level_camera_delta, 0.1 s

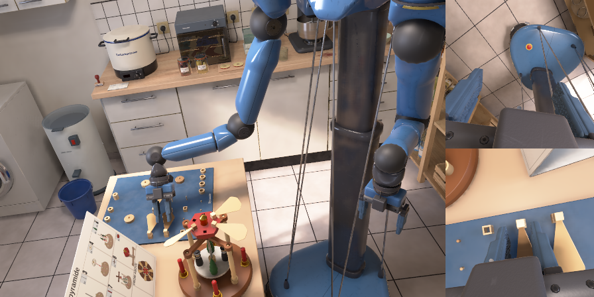R -343 931 940, -1 84 -55, -100 0 1, 30. L 339 833 746, 0 100 0, -76 0 65, 94. Base. Camera 1008, -8 57 82, 99 14 0

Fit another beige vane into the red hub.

R500511493500500500500 L500500500 B500500500
